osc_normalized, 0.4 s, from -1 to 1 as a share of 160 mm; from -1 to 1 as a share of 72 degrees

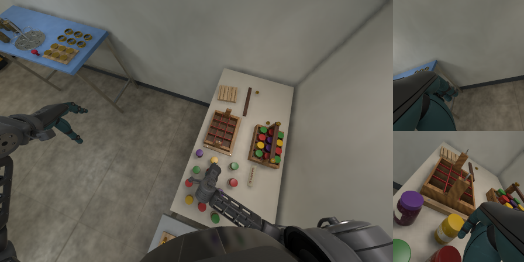R 238 -101 899, 0 0 -100, 71 -71 0, 38, tips 15 10 125, 15 83 125, 6 43 74, -10 40 66. L 460 363 1290, 0 0 -100, -100 0 0, 96, tips 15 12 123, 21 -106 124, 4 -106 125, -13 -107 122. Base. Camera 213 -10 1722, 33 -6 -94, -18 -98 0

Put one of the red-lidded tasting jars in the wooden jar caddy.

[0.000, -0.001, -0.124, 0.000, 0.000, -0.006, 0.20, 0.000, 0.000, 0.000, 0.000, 0.000, 0.000, 0.000, 0.000, 0.000, 0.000, 0.000, 0.000, 0.000, 0.000, 0.000, 0.000, 0.000, 0.000, -1.00, 0.000, 0.000, 0.000, 0.000, 0.000, 0.000, 0.000, 0.000, 0.000, 0.000, 0.000, 0.000, 0.000, 0.000, 0.000]
